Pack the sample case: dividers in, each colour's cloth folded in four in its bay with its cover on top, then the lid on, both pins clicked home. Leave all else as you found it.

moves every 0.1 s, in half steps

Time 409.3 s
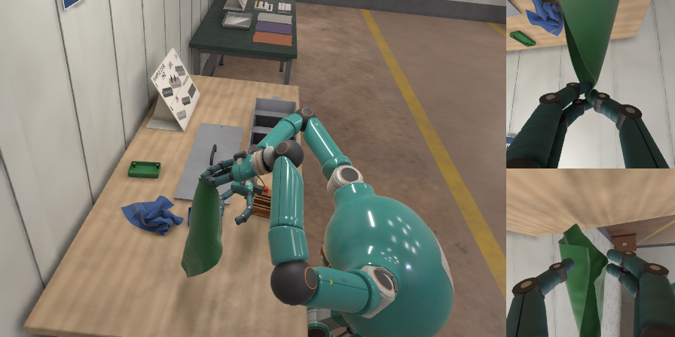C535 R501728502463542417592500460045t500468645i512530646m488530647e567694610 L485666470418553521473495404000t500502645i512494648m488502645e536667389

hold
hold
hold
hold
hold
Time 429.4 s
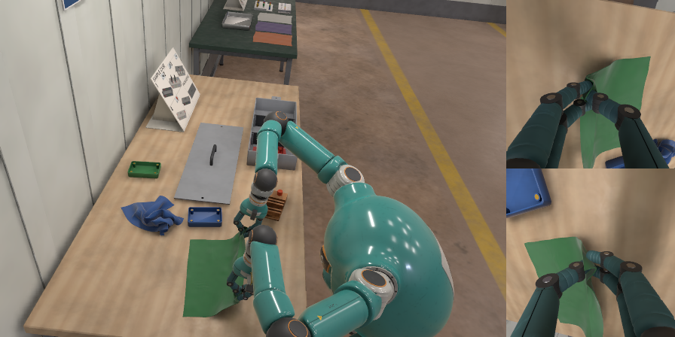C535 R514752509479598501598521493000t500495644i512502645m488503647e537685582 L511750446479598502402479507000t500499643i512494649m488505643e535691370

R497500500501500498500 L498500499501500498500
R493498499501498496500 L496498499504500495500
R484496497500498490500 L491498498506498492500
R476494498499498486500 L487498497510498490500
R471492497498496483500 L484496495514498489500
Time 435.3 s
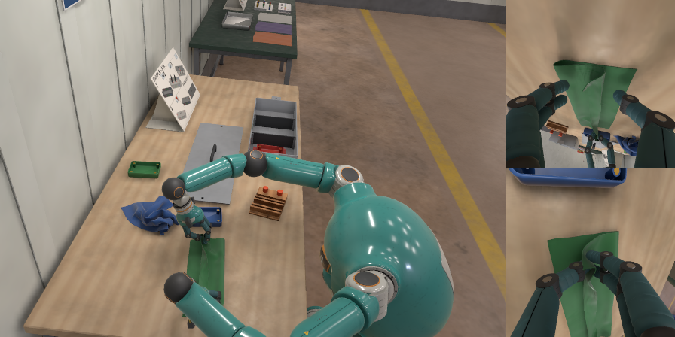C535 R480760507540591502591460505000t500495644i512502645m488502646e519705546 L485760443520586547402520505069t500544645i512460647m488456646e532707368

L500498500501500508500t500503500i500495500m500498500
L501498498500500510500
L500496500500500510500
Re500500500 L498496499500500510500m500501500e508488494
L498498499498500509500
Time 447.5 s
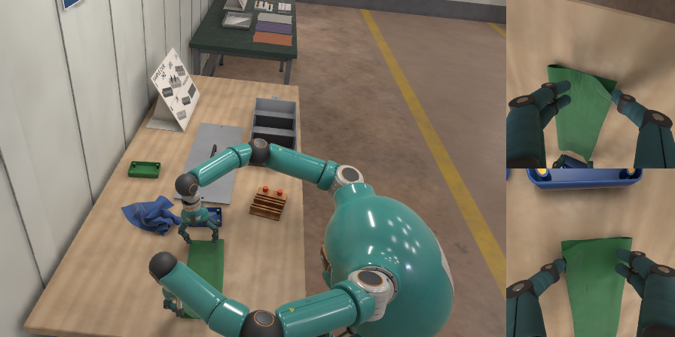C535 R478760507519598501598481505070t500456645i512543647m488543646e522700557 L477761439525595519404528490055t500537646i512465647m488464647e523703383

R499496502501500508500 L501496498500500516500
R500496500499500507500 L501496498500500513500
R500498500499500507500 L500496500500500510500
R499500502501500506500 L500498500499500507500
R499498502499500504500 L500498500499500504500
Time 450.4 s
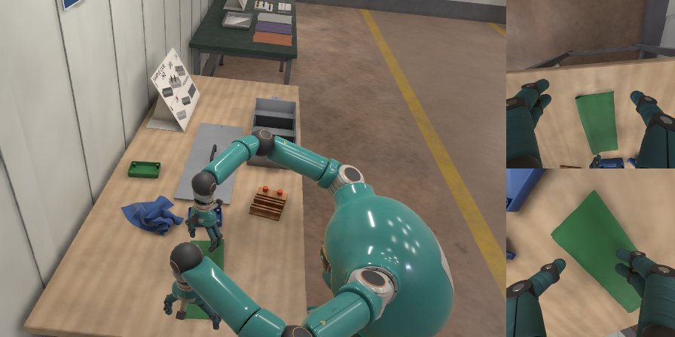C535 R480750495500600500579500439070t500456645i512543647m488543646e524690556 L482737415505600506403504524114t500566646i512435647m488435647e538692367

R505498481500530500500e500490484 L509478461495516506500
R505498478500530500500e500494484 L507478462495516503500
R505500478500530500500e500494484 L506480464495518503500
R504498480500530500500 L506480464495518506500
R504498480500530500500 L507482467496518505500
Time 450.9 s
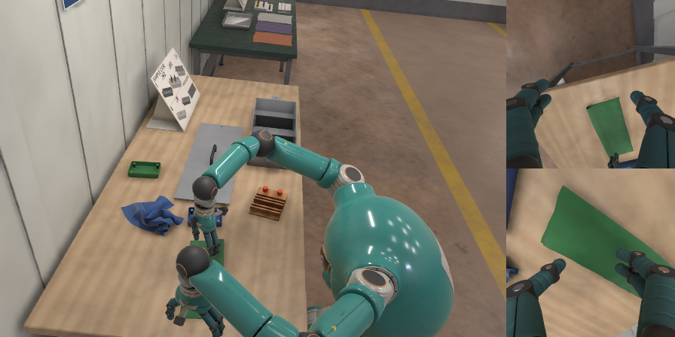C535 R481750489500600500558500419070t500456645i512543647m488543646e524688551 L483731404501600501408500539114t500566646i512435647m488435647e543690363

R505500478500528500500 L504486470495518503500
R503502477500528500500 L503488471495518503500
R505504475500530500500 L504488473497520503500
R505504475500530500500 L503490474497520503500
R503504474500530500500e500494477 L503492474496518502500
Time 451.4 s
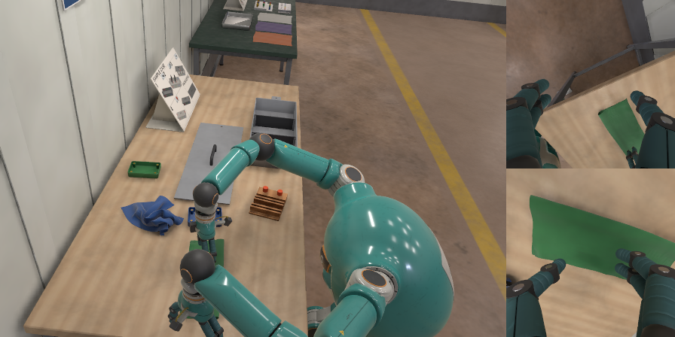C535 R482751482500600501533501406070t500456645i512543647m488543646e523688546 L484728397498600498417499556114t500566646i512435647m488435647e547690360

R504506473498530499500e500492474 L505492475496518502500
R503508471500530500500e499502476 L502492476496518502500
R503516471500528500500e497506475 L502492476496518502500
R503530474500526500500 L502492476497518503500
R503540477499524502500 L503492477496518505500
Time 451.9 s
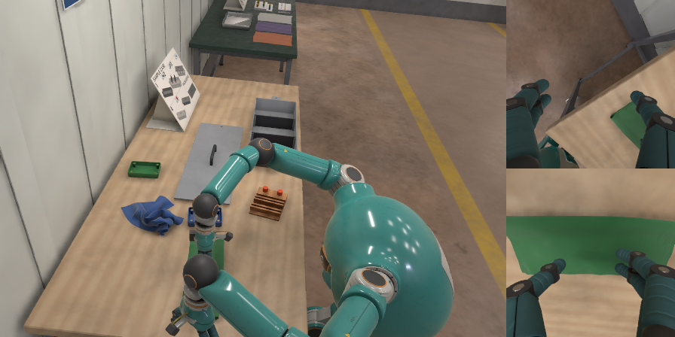C535 R483756475500600500506500400070t500456645i512543647m488543646e522688538 L485725390495600495428499569114t500566646i512435647m488435647e551690357

R503540487500514500500 L504496483496514502500
R501530496500504500500 L500496490497508500500
R500516500
hold
hold
R500502500
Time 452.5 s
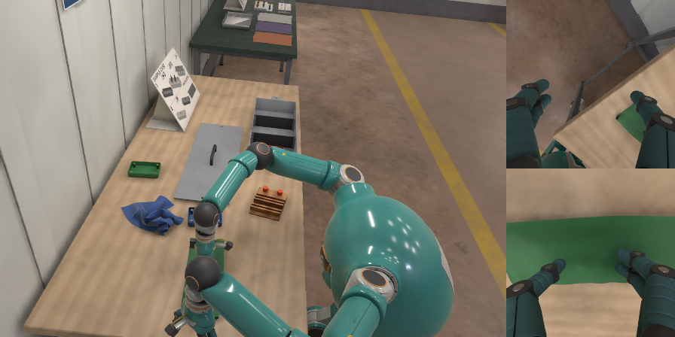C535 R484761474500600500502500400070t500456645i512543647m488543646e521691537 L485725388494600494432500573114t500566646i512435647m488435647e552690357

R499506502
R500512503
R502516501
R502516501 L501500498
R500516503
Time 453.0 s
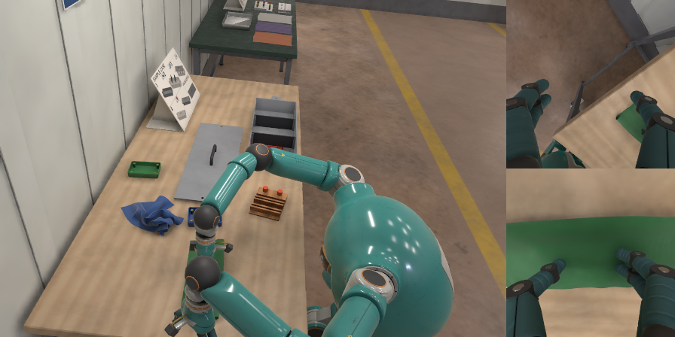C535 R484765474500600500503500400070t500456645i512543647m488543646e521693538 L485725388494600494432500573114t500566646i512435647m488435647e552690357

R500512503
R500508503
hold
hold
hold
Rt500505500i500495500m500495500
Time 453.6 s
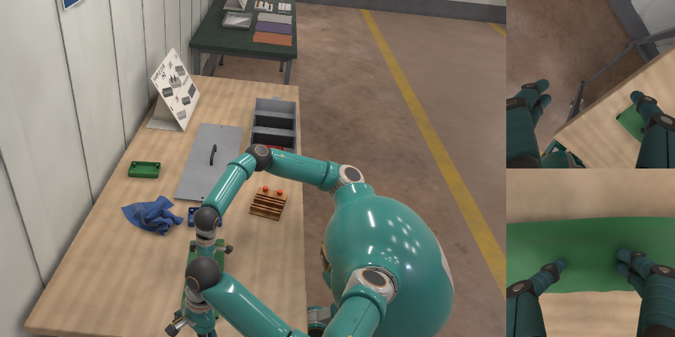C535 R484766474500600500503500400070t500456645i512543646m488543646e521694538 L485725387494600494432500573114t500566646i512435647m488435647e552690357

hold
Rt500505500i500495500m500495500
Rt500505500i500495500m500495500
Rt500505500i500495500m500495500
Rt500505500i500495500m500495500
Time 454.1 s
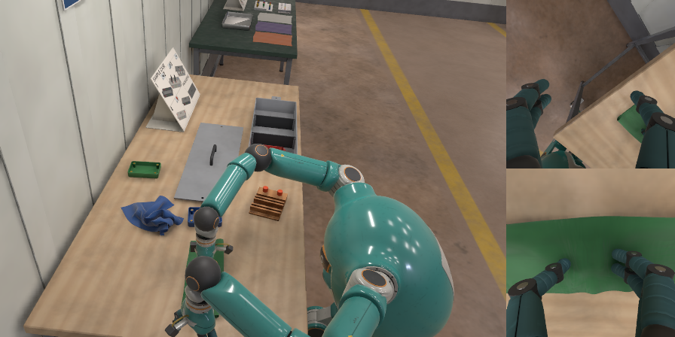C535 R484766474500600500503500400056t500463645i512537646m488537646e521694538 L485725387494600494432500573114t500566646i512435647m488435647e552690357

Rt500505500i500495500m500495500
Rt500505500i500495500m500495500
Rt500505500i500495500m500495500
Rt500505500i500495500m500495500
Rt500505500i500495500m500495500
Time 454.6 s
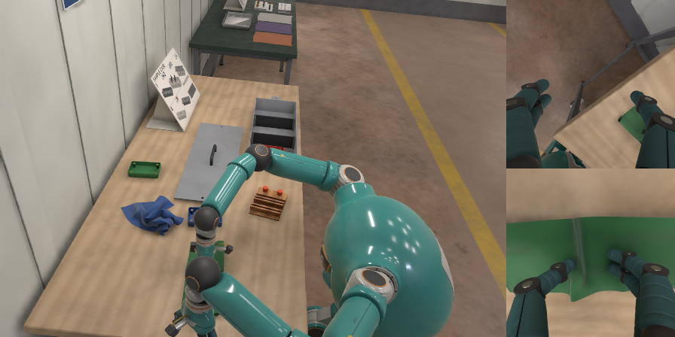C535 R484766475500600500502500400043t500470646i512531646m488531646e521694538 L485725387494600494432500573114t500566646i512435647m488435647e552690357

Rt500505500i500495500m500495500
Rt500505500i500495500m500495500
Rt500505500i500495500m500495500
Rt500505500i500495500m500495500
Rt500505500i500495500m500495500
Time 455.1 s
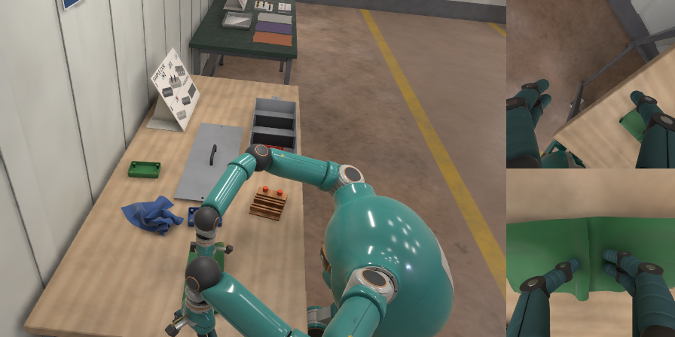C535 R484766475500600500502500400030t500477646i512524646m488524646e521694538 L485725387494600494432500573114t500566646i512435647m488435647e552690357

Rt500505500i500495500m500495500
Rt500505500i500495500m500495500
Rt500505500i500495500m500495500
Rt500506500i500495500m500495500
Rt500506500i500495500m500495500
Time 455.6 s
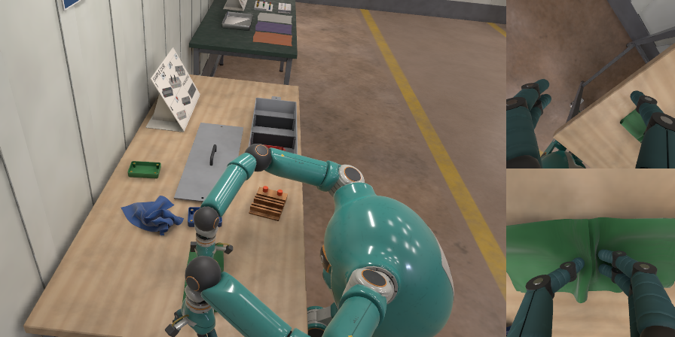C535 R484766475500600500502500400017t500483646i512518647m488518647e521694538 L485725388494600494432500573114t500566646i512435647m488435647e552690357

Rt500506500i500495500m500495500
Rt500506499i500495500m500495500
Rt500506499i500495500m500495500
Rt500506500i500495500m500495500
Rt500506500i500494500m500494500
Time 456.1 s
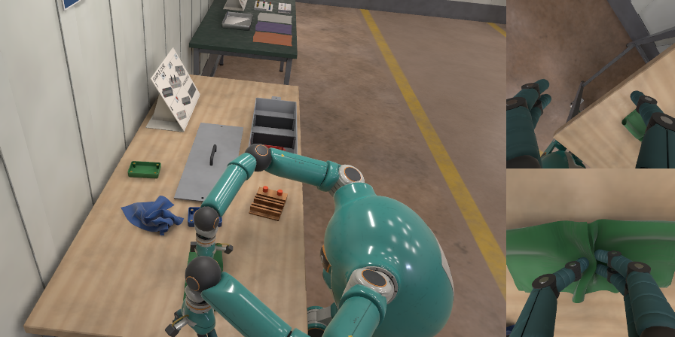C535 R484766475500600500502500400006t500490646i512513647m488512647e521694538 L485725387494600494432500573114t500566646i512435647m488435647e552690357

Rt500501499i500494499m500494499
Ri500493499m500494499
Ri500493499m500494499
Rm500494500
Rt500501500i500494500m500494500
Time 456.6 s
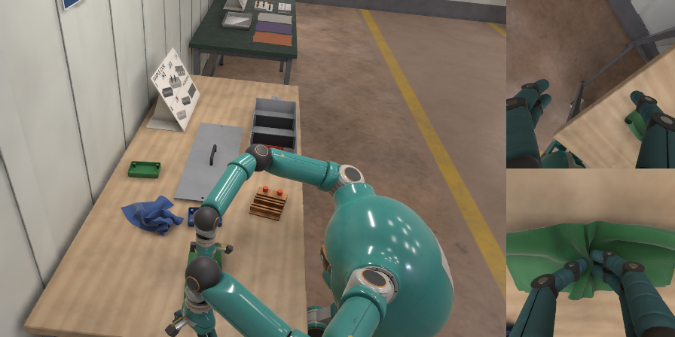C535 R484766474500600500502500400001t500488646i512507647m488506647e521694538 L485725387494600494432500573114t500566646i512435647m488435647e552690356

Ri500493500m500494500
Rt500506498i500495498m500495498
Rt500519492i500486493m500486493
Rt500529484i500479487m500478487
Rt500531481i500477486m500476486
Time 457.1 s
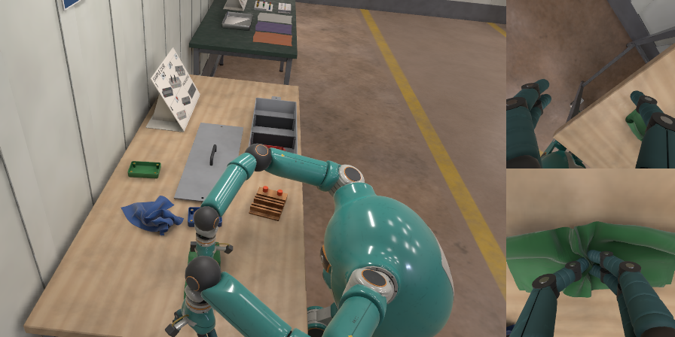C535 R484766475500600500502500400000t500490645i512503646m488503647e521694538 L485725387494600494432500573114t500566646i512435647m488435647e552690357

hold
Rt500529482i500478487m500477487
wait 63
R501498498
R501490498
R501476498
R500466500e505478497
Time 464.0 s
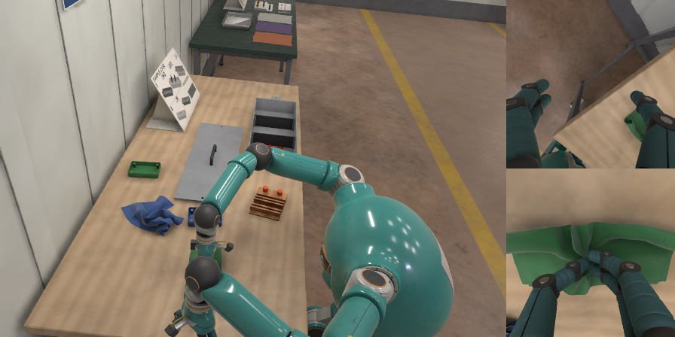C535 R484763474500600500503500400000t500490645i512503646m488503647e521693538 L485725387494600494432500573114t500566646i512435647m488435647e552690357

R500460500
R501460498
R501462498
R502462501
R502462501
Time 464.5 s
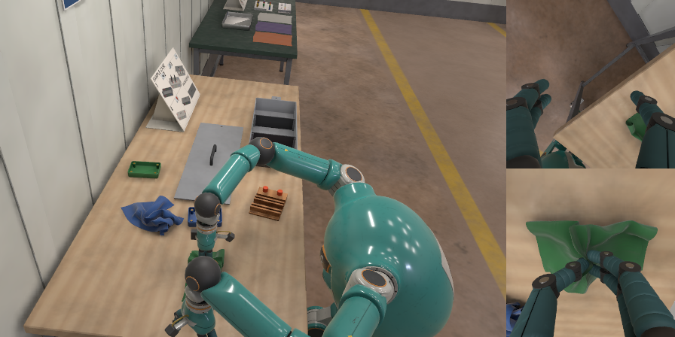C535 R484752475500600500502500400000t500490645i512503646m488503647e523687538 L485725387494600494432500573114t500566646i512435647m488435647e552690357

R501460498
R501460498
R503462500e508478496
R502462501e510478498
R500462500e508482496
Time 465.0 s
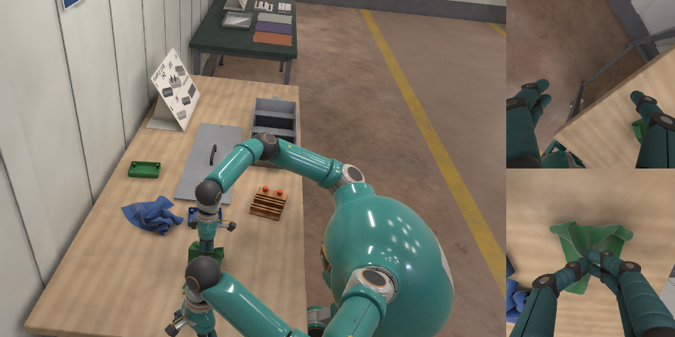C535 R485741474500600500502500400000t500490645i512503646m488503647e525682538 L485725387494600494432500573114t500566646i512435647m488435647e552690357

R500462500e508484496
R503462500
R503464500
R500462500
R500472500
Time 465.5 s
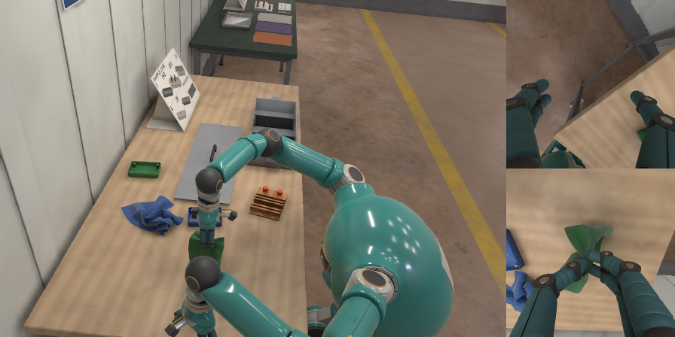C535 R485731474500600500502500400000t500490645i512503646m488503647e527678536 L485725387494600494432500573114t500566646i512435647m488435647e552690357

R500484500
R500494500
hold
hold
hold
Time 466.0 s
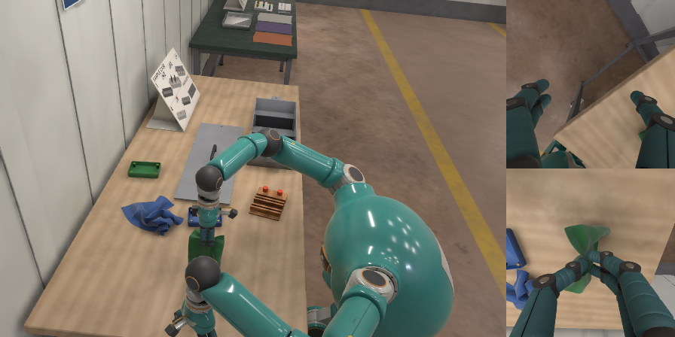C535 R485729474500600500502500400000t500490645i512503646m488503647e527677536 L485725387494600494432500573114t500566646i512435647m488435647e552690357

hold
hold
hold
hold
hold
